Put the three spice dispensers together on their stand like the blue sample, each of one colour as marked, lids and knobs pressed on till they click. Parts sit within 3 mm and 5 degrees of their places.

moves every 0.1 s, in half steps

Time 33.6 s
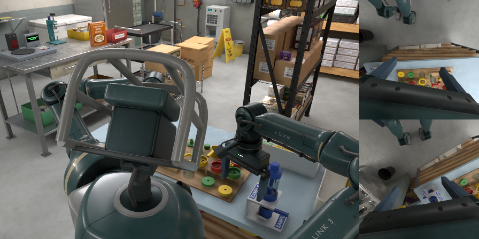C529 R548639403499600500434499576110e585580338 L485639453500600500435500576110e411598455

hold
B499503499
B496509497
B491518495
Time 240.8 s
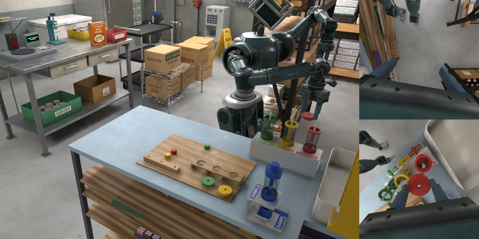C529 R643649530500600500551500414055e578615552 L708633666500600500572500569110e717574741

R556522499500496498500e546498501
R526522498
hold
hold
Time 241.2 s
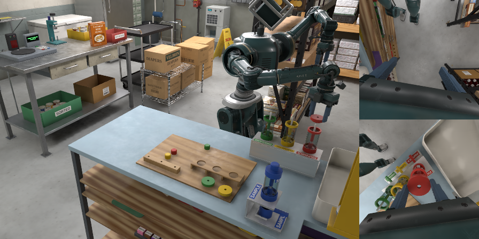C529 R653652530500600500553500415055e584615553 L708633666500600500572500569110e717575741

hold
R500510500
R500516502
R500518502
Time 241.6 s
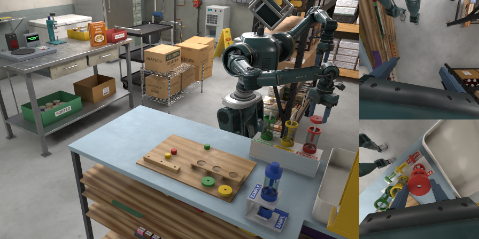C529 R653654530500600500553500415055e584616553 L708633666500600500572500569110e717575741

R500516500
R500522500
R500526500
R500528500
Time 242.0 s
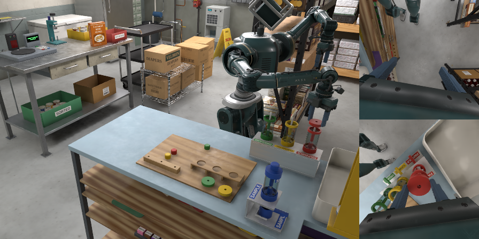C529 R653659530500600500553500415055e584618553 L708633666500600500572500569110e717575741

R500528500
R500526500
R500522500
hold
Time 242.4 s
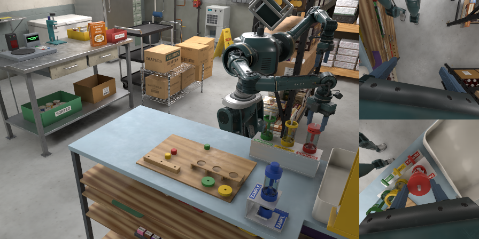C529 R653664530500600500553500415055e583621553 L708633666500600500572500569110e717575741

R500504500
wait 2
R500510500
R500518500
R500526500
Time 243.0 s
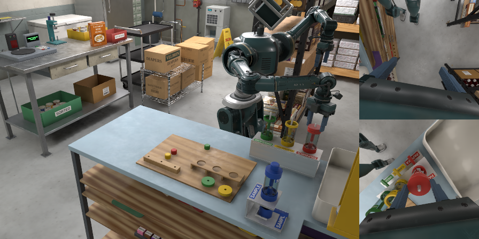C529 R653664530501600500553499415055e583621553 L708633667500600500572500569110e717575741

R500532500
R500534500
R500530500
R500520500
R500508500
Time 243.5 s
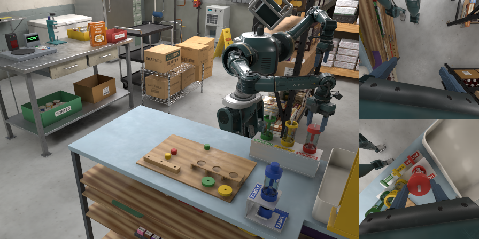C529 R653664530501600499553499415055e583621553 L707633667500600500572500569110e717575741

R500506500
hold
hold
hold
R500498500
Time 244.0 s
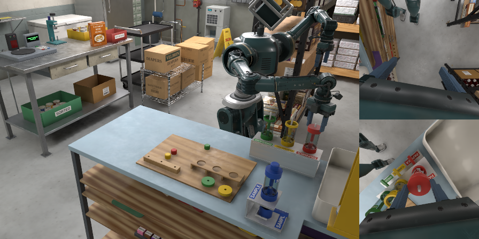C529 R653664530501600500553499415055e583621553 L708633666500600500572500569110e717575741

R500492500
R500490500
hold
hold
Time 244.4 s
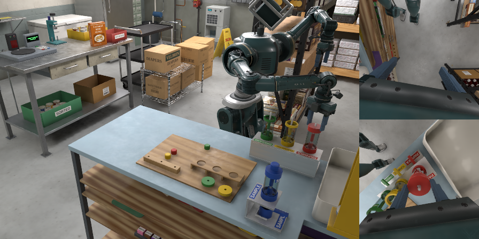C529 R653663530500600500553500415055e583621553 L708633666500600500572500569110e717575741

hold
R500506500
R500510500500500500514
R500508500
R500504500
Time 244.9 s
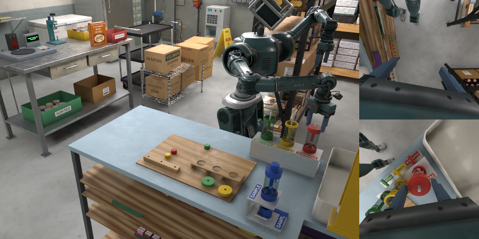C529 R653665530500600500553500415066e583621553 L708633666500600500572500569110e717575741

hold
R498496500
R492470498
R478448493
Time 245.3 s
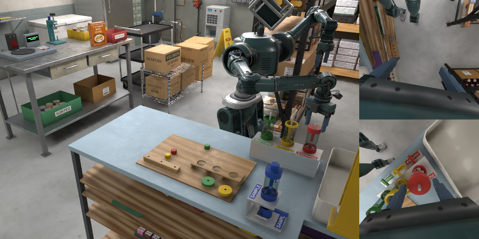C529 R653662530500600500553500415069e583620553 L708633666500600500572500569110e717575741

R445462483e456482499
R414490475e426492500
R402514472500498500500e414502507
R402524472
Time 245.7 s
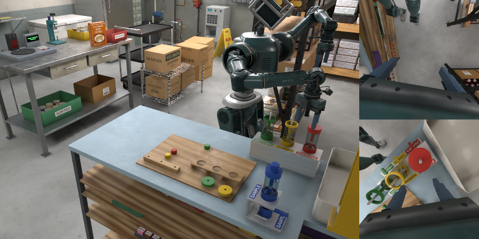C529 R637658525501600499553499415069e569618553 L708633666500600500572500569110e718575741

R402530472500498502500
R402530472
R402530472
R402530470500498500500
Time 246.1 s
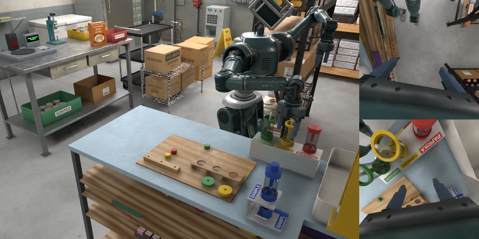C529 R616665519500600499554499416069e552621557 L708633666500600500572500569110e718575741

R402532472
R404534472
R404536474500498500500
R406538474
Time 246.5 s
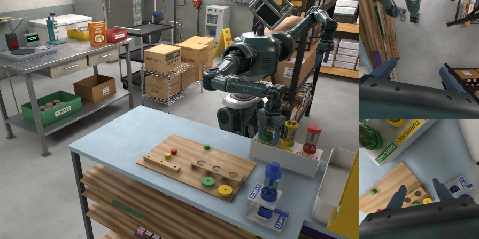C529 R597671514500600499555499417069e539621563 L708633666500600500572500569110e718575741

R406540472
R406542472
R408544473500498500500
R408544473
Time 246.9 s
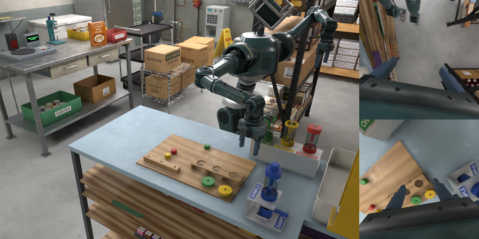C529 R574681507500600499556499417069e531621569 L708633666500600500572500569110e717575741

R408544473
R408544473500498500500
R408544473
R408544473
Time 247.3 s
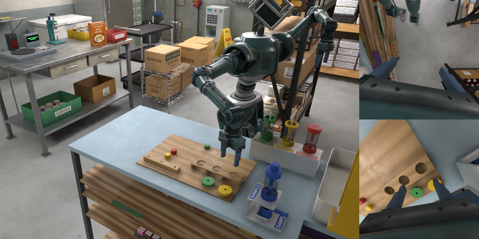C529 R557689502500600499557499418069e529621571 L708633666500600500572500569110e717575741

R410544473
R416546475500498500500
R441550481
R465552490
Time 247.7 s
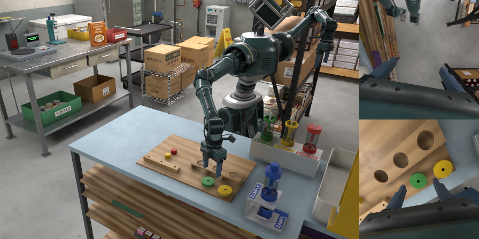C529 R538699496501600499558499418069e532624568 L708633666500600500572500569110e717575741

R486534497500500502500
hold
hold
hold
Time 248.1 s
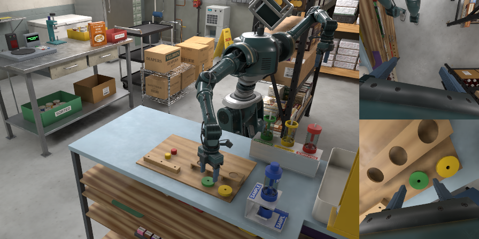C529 R535705496500600499558500419069e534626567 L708633666500600500572500569110e717575741

hold
R498516500
R498530500
R498534500
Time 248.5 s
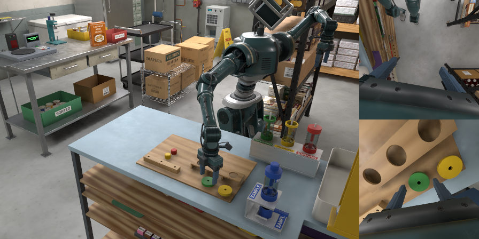C529 R535708496500600499558499419069e535628567 L708633666500600500572500569110e717575741

R500528500
R500520502
R500512500
hold
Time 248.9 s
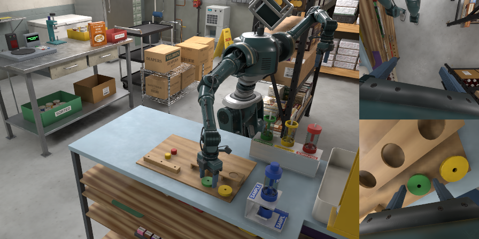C529 R534712496500600499558499419069e537630566 L708633666500600500572500569110e717575741

R500502500
hold
R500500500498500500460
R500500500498500500460
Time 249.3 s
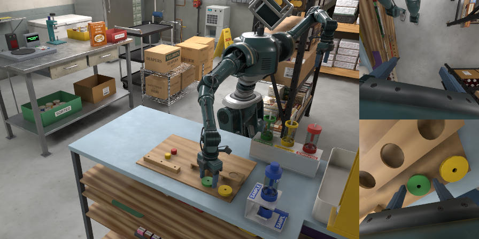C529 R535713496500600498558499419065e537630566 L708633666500600500572500569110e717575741

R500500500500500500460
R500500500502500500460
R500500500500500498490
R500500500500500498490
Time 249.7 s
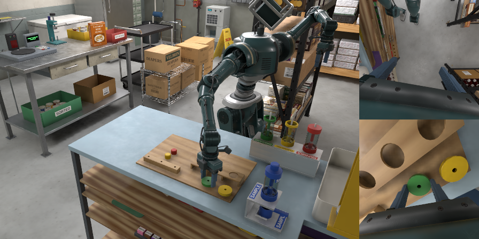C529 R534713496500600498558498419055e537630566 L708633666500600500572500569110e717575741

R500482502500500500490
R502450502
R515426511
R540422532500498500500
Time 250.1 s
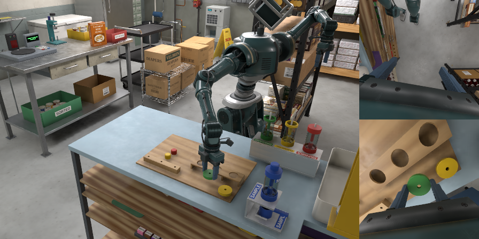C529 R537701498500600498558499419055e532625569 L708633666500600500572500569110e717575741

R559428547500496500500
R567434554500496500500
R572438558
R572440558502498500500
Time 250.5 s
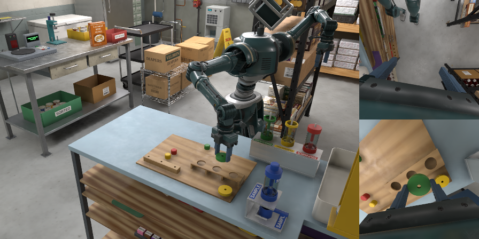C529 R552687509500600498560498420055e523617576 L708633666500600500572500569110e717575741

R572440558502496500500
R574440558
R574442558502496500500
R574442558
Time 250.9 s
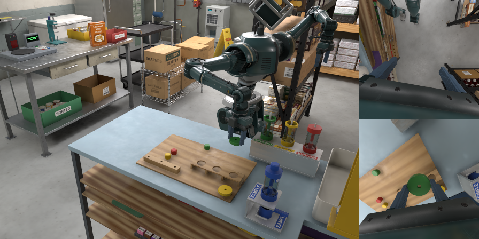C529 R567675522499600498562499422055e520614580 L708633666500600500572500569110e717575741

R574442558502498498500
R574446560502496498500
R576448560
R578450559500496500500
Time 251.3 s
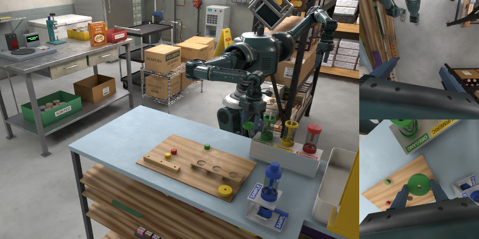C529 R583663535500600499564499423055e521615578 L708633666500600500572500569110e717575741

R578452561
R578454561500498500500
R578456561502496500500
R578458559e557510453 Le500500498
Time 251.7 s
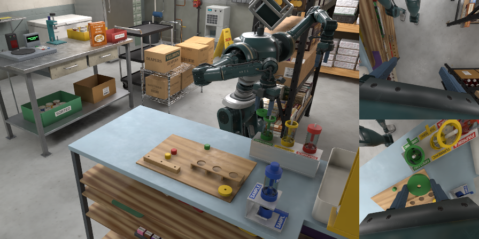C529 R600653548500600499566499425055e530619570 L708633666500600500572500569110e717575741

R567474554500496500500e554506461
R555498543
R534512530
R515510513502500498500
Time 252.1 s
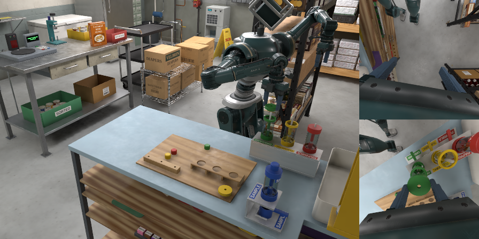C529 R610652556500600499567499426055e539620563 L708633666500600500572500569110e717575741

hold
hold
hold
R504506500
